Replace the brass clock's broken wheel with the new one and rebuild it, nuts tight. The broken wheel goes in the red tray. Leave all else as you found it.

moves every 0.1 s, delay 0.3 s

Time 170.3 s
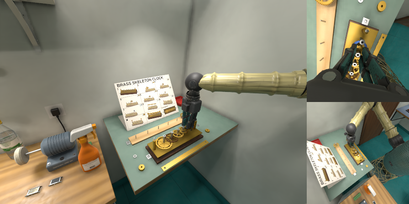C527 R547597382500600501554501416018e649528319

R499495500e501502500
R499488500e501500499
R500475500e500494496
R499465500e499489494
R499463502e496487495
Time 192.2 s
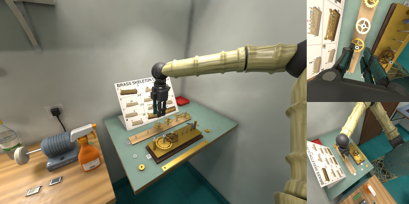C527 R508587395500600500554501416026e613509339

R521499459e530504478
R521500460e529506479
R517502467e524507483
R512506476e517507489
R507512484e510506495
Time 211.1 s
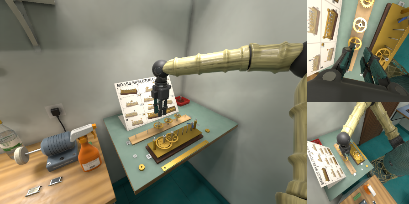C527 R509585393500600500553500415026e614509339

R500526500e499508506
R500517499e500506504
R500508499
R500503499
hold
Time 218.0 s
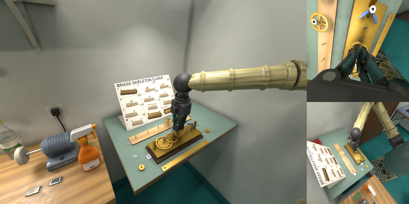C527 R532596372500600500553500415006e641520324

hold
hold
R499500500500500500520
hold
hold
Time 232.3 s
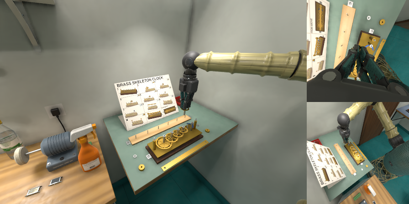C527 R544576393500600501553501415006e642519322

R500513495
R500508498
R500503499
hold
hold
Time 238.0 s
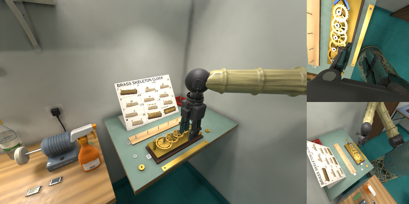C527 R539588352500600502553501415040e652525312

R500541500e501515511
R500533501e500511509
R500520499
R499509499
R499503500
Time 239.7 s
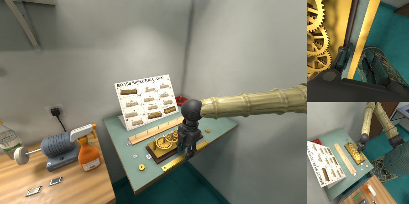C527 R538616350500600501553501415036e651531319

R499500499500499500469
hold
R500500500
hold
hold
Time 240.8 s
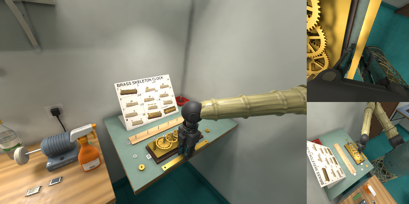C527 R538616350500600501554501416022e651532319

R499457501
R497464503
R495472506
R493479510e491489504
R491484514
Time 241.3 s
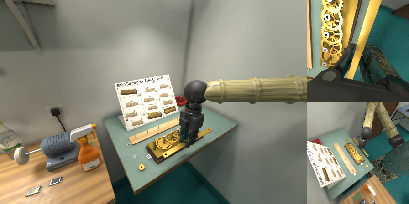C527 R538594350499600501554501416022e652527314

R489490517
R487494520
R484497524
R483499527e478489517
R486504522e483495516
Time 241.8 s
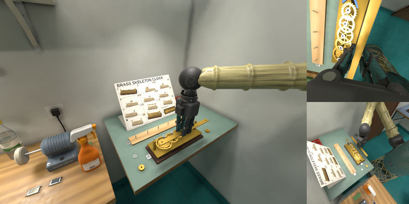C527 R533586357500600500554500416022e647520315

R490509514
R495509507
R498506502
R500502499
R500500499
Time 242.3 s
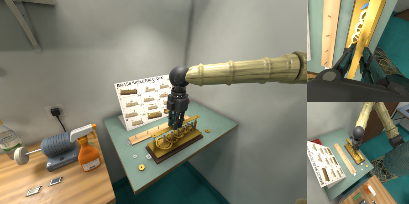C527 R526588368500600500554500416022e637515323

hold
hold
hold
hold
R499501500
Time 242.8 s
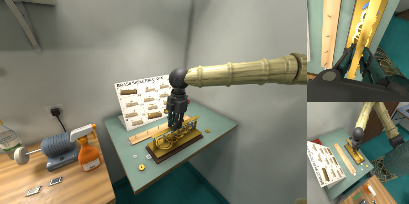C527 R526589369500600501554501416022e637515324

R499502500
R500503499
R500504499
R500505500
R499505500
R499505500
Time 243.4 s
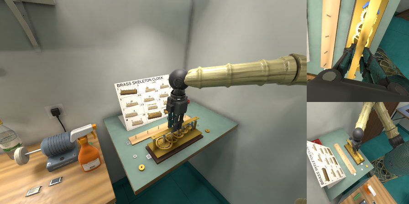C527 R526591368500600501554501416022e637516324

R500504500
R500504500
R500504500
R499502500
hold
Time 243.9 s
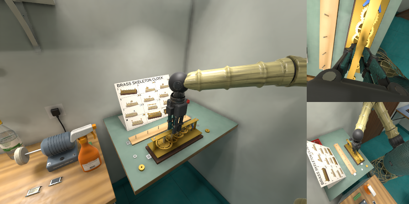C527 R526594369500600501554501416022e637516325

hold
hold
R500500500500500500510
R500500500500500500509
hold
hold
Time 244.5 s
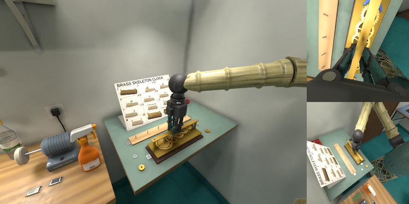C527 R526595369500600501554501416022e637516325

R499496499e500502500
R499490499500499500500e501500498
R502483502500496500500e502499497
R506479505500490500500e505501496
R512482510500486500500e508506495
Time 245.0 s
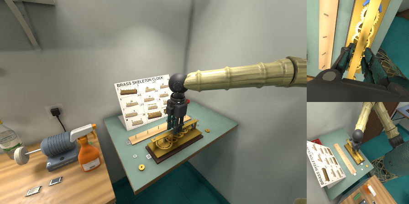C527 R526594369500600501554501416031e637516325

R519489516500484499500e511512496
R527495523500481499500
R533499528500477500500
R537500531500474500500
R539500532500473500500e516524497
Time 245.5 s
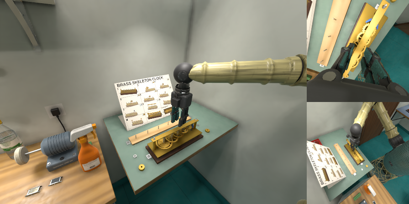C527 R533585374500600501572501430031e641519323

R538500533500473499500e515523498
R538501533501473499500
R537500532501474499500
R537499532501474499500
R534501529501476499500e506513500
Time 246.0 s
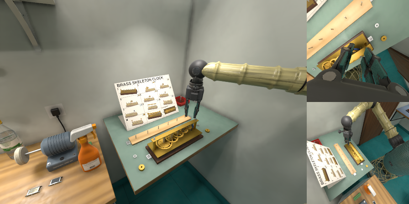C527 R553585392499600500596501472031e650531321

R528506524500480500500e505513501
R519512517500483500500e503511502
R511519510501484499500
R505529505501482499500
R502539502501479499500
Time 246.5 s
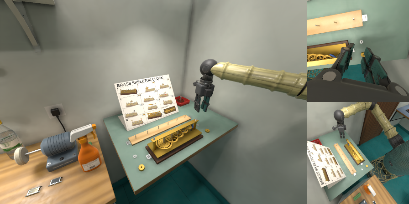C527 R569586406499600500599501512031e654539320

R500541500501480500500
R499535499500484500500
R499523499500490500500e502511502
R499512500
R499505499
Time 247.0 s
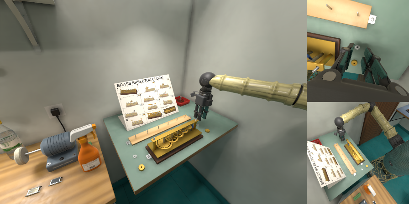C527 R573605409499600500587500549031e655545321

R499501499
hold
hold
hold
hold
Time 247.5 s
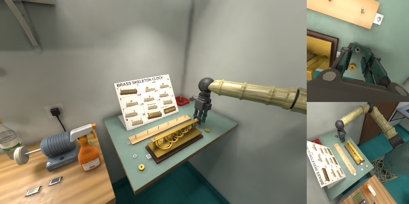C527 R573610409499600501584500554031e656548322

R499504500500500500493
R498509500
R498514500
R499515500
R499512500
R500506500
hold
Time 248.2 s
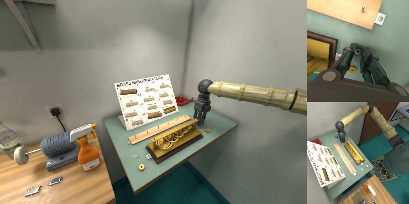C527 R572614410499600500584500554024e656548322

R499501500500500500486
hold
hold
R499500499
hold
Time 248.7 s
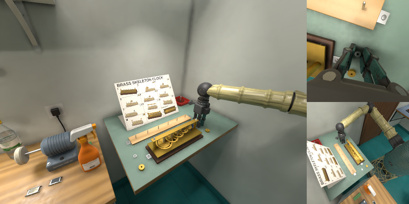C527 R572617410499600501584500554021e655549323

R500500499500500500496
R500500500500500500504
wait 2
R499493500
R499483500
R499468499
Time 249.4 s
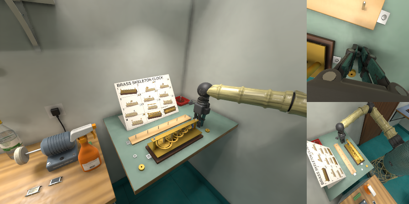C527 R572617410499600500584500554013e656549323

R499457499e500492497
R499454499
R499460499
R497467497
R495473493
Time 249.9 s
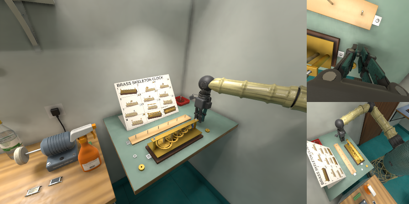C527 R572605410499600501584500554013e656546321

R493478489
R490484485
R487489482
R485494479
R482497475e502500497
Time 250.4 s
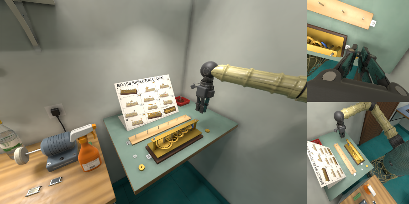C527 R571588407499600501584500554013e654540320

R481500473e503502497
R484505478e503503498
R489510485
R495510493
R498507497
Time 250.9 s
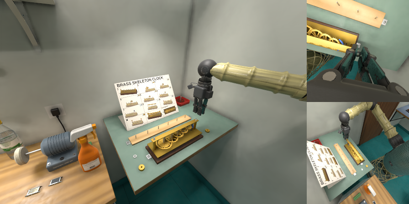C527 R563585394500600501584500554013e655539318

R499503499
hold
hold
hold
hold
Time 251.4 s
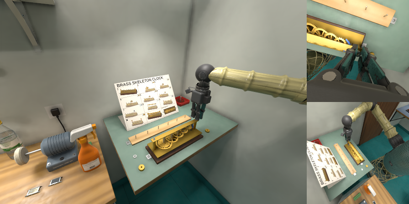C527 R560589390500600500584500554013e656541318

R499500500
R499502500
R500503499
R500503499
R499503500
R499504500
R499504499
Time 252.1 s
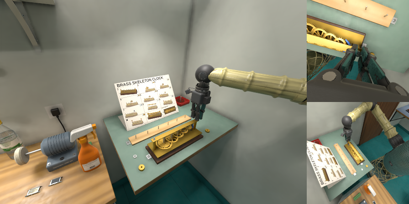C527 R560590390500600500584500554013e656541318

R499504499
R500504500
R500504500
R499503500
hold
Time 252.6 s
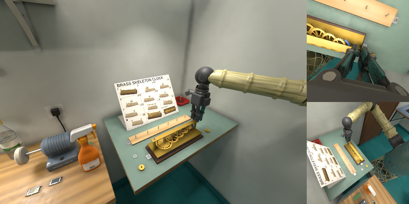C527 R560592390499600500584500554013e656542318

hold
hold
R500500499500500500511
hold
R499500500
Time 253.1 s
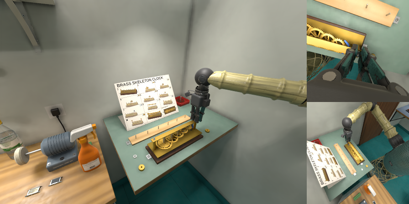C527 R560594390500600500584500554013e656542318

hold
R499496500
R499490499
R495483497500500500508
R488479494
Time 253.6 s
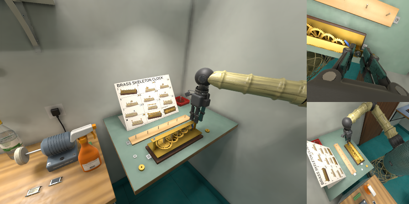C527 R560593390500600500584500554024e656542318

R478482490
R469490485e487485509
R462497481e485486512
R457500478e481482514
R454500477e477479515
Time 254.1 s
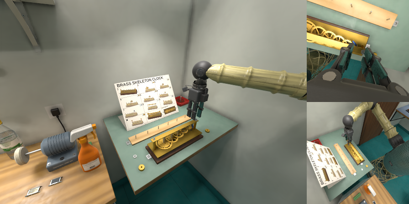C527 R555586388499600500584500554032e654537319

R454499477e475478515
R454499476e473478515
R454499477e471477515
R453500477500500501500e468477515
R453500477e467478515
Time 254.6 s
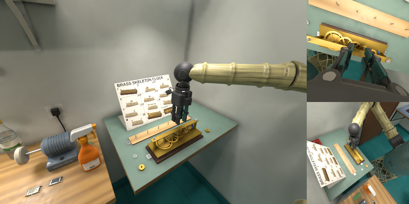C527 R530585375500600500584500554032e642526327

R454500476e465479515
R454499477e463479514
R454499477e460480513
R454500477e459481513
R457501479e460483512
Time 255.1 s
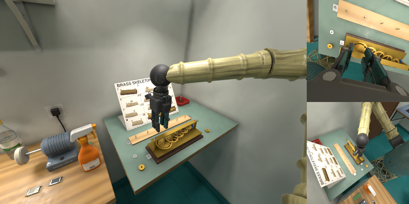C527 R505585362500600501584500554032e624513335

R462502482e464486509
R469508485e469492509
R479518489e477499510
R488531494e484506512
R496542499e488512514
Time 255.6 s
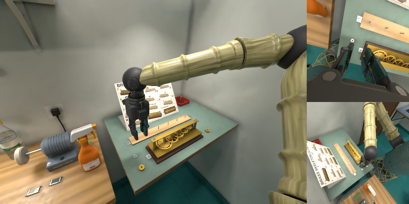C527 R485586351500600500584500554032e602503341

R499544500e491513514
R500536500e493512512
R500524499e495508508
R500513499e497504504
R500505500e499502502
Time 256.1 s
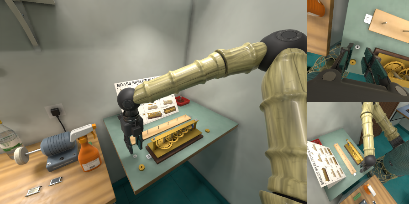C527 R479605348500600500584500554032e593506347

Re500501500
R500500500
hold
hold
hold
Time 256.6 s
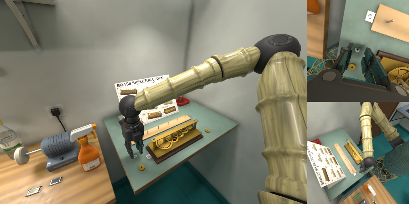C527 R479610348499600500584500554032e591508350

R499504500500500500492
R498510500
R498515500
R499516500e494507507
R500512500e496506505
R500507500e498504503
hold
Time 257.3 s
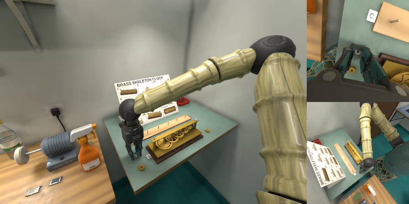C527 R478615348499600500584500554024e589509351

hold
R500500500500500500485
hold
hold
hold
hold
